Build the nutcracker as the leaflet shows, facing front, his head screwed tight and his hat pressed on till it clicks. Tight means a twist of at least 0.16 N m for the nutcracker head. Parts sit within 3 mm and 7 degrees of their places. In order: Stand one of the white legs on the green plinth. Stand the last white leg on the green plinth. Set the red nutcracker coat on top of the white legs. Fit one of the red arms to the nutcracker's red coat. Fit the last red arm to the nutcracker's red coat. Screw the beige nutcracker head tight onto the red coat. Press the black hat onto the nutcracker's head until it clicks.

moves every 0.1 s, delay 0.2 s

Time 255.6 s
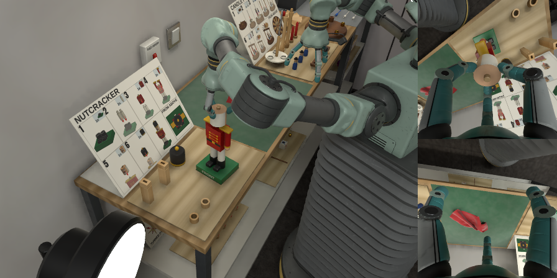C542 R589676541500600499419500441142t500418647i571541647m429541647e643634584 L506670472500600500432500426043t500529646i526485646m474486646e525614404

L502501499500575501500e500498502
L502501499500575501500i481512492m519509492
L501501499500576500500
L501501499500576500500
L501501499500575500500e500498503
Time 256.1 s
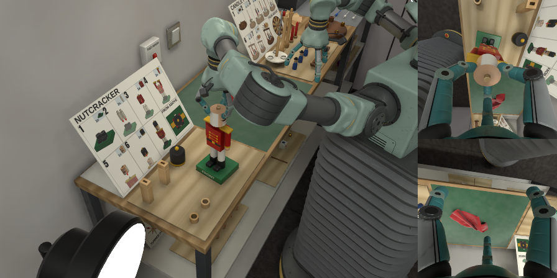C542 R589676541500600499419500441142t500418647i571541647m429541647e643634584 L506670472500600500401500516043t500529646i526485646m474486646e526612404

L502501499500575500500
L502501500500575500500
L502501500500575500500e499499503
L501501500500575501500
L501501499500575501500
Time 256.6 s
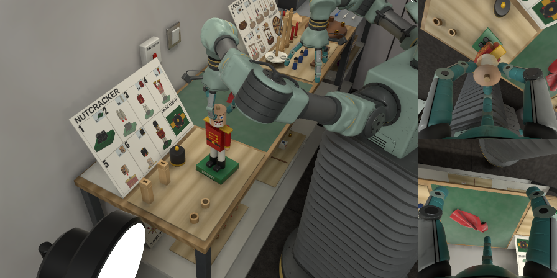C542 R589676541500600499419500441142t500418647i571541647m429541647e643634584 L506670472500600500461500592043t500529646i526485646m474486646e526611405

L501501499500576501500
L502501499499576500500
L501501499499576500500e499499503
L501501499499575500500i481513491m519509492
L501501499500575500500
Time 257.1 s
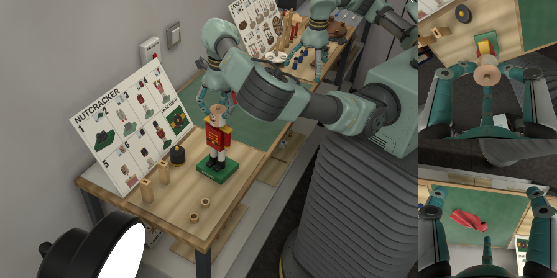C542 R589676541500600499419500441142t500418647i571541647m429541647e643634584 L506670472500600500557500582043t500529646i526485646m474486646e527609405

L501501500500575500500
L502501500500575500500
L502501500500571500500e498500503
L501501499500563500500
L501500499500546500500
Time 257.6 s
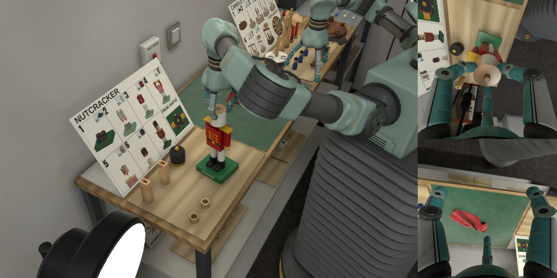C542 R589676541500600499419500441142t500418647i571541647m429541647e643634584 L506671472500600500600500495043t500530646i526486646m474486646e528608405

L501498499
L502497500500509500500
hold
hold
hold
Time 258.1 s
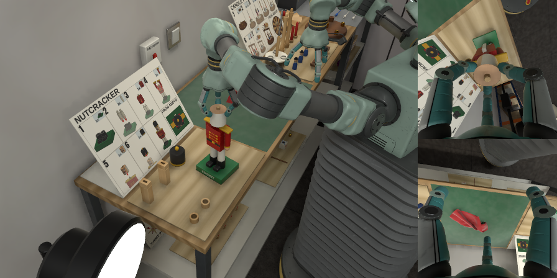C542 R589676541500600499419500441142t500418647i571541647m429541647e643634584 L506670472500600500586500449043t500530646i526486646m475485646e527608405

Lt500489497i485509494m514507495
L501498499500499501500t500496499i495503499m505502499
L501498499500497501500t500501500i501500500m499500500
L501498499500494501500t500502500i502499500m498499500
L502498500500482500500t500503500i502499500m497499500
L502498500500468500500t500504500i503498500m497498500
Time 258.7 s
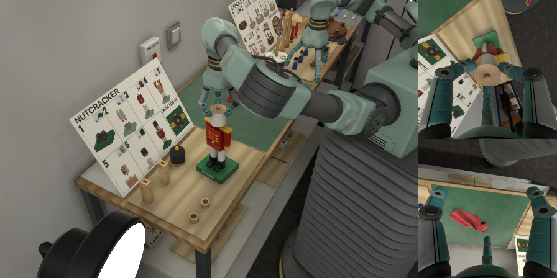C542 R589676541500600499419500441142t500418647i571541647m429541647e643634584 L505670472500600500587500451047t500531646i528485647m473485646e528608405

L502498500500449500500t500505500i504497500m495497500e498502503
L502499500500435500500i503497500
L502499499500426500500m497498500
L501499499500422500500t500501500
L501498499500420500500i501499500e497503501
